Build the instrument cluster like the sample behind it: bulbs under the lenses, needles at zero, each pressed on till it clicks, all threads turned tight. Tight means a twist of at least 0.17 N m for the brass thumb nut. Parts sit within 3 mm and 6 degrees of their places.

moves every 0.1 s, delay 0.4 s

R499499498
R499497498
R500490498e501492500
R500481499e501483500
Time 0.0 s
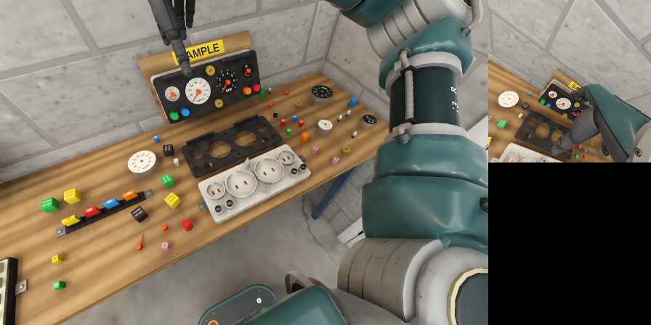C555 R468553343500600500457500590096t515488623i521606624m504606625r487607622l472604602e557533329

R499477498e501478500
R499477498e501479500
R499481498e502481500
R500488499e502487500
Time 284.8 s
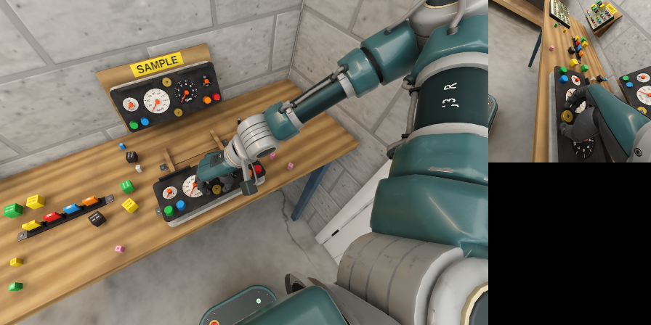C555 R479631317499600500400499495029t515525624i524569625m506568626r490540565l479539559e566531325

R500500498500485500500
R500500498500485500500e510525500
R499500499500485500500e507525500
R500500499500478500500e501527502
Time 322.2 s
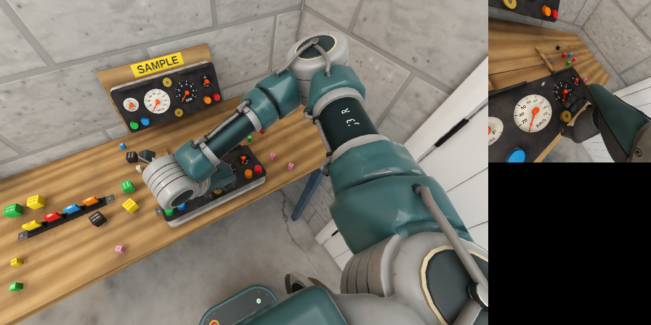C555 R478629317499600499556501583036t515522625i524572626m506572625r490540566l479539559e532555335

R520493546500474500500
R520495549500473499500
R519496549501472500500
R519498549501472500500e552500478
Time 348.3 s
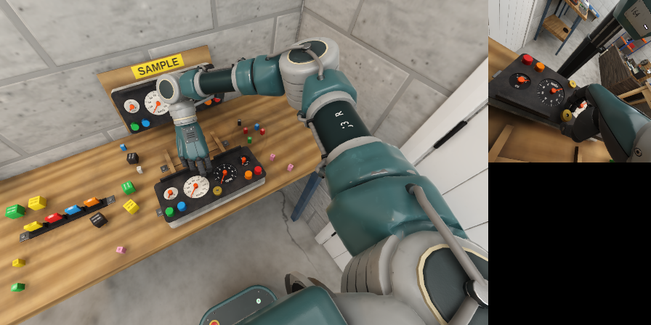C555 R467633337497600498554500416029t515525624i524569625m506569625r490540566l479539559e524557334

R500500500501487499500
hold
hold
R500499499500501500500t500504500i500496500m500495500
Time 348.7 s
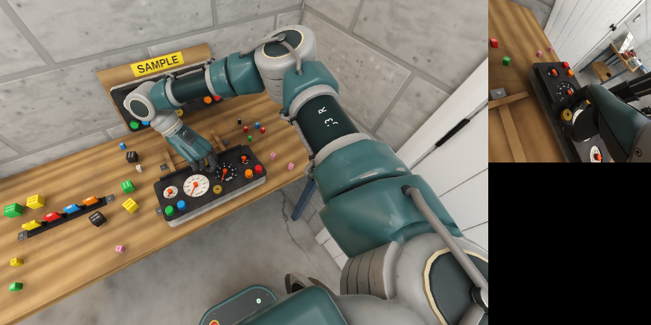C555 R467631337499600498593501462029t515525624i524569625m506569625r490540566l479539559e517553333

R500499499500502500500
R500500499500502500500t500504500i500495500m500495500
R499500498501503500500t500504500i500495500m500499499
R499500499501503500500t500504500
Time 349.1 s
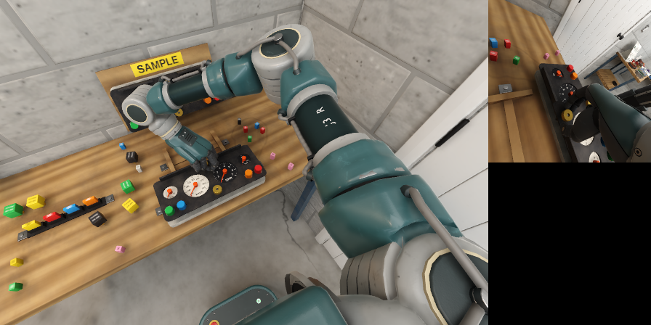C555 R467632337499600499594500465027t515526624i524568625m506568626r490540566l479539559e516553332

R499500499500503501500t500502499i500499499m500497499
R499500499500504501500t501506498i499497498m500494498r500501498l500500499
R500500499500507500500t501507498i499496498m500493498r500500497l500500497
R500500499500519500500r500500497
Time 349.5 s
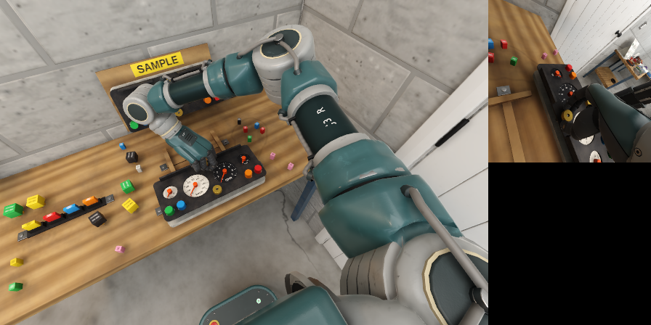C555 R467632337499600499592500461020t515530624i524564626m506566625r490540566l479539559e516553332

R500500499501532500500r500500497l501500498e510507502
R500500499501543500500t501507498i499496499r500500497l501501498
R500500499500551500500t501508498i499495499r500500497l501501498e523507504
R500500499500554500500t501509498r500500497l500500498
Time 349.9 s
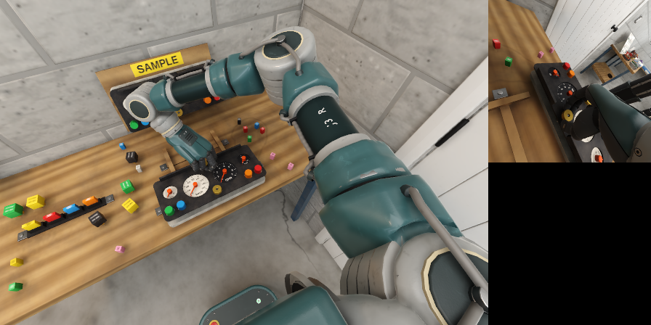C555 R467632337499600499585501448018t515531624i524564625m506564625r490540563l479540557e518555333

R500499499500554500500t501510497i499494499m500493498r500500497l500500498e540505502
R500500499500554501500l500500498e545500500
R500500499501554501500r500501498l500501498
R500500499501554500500
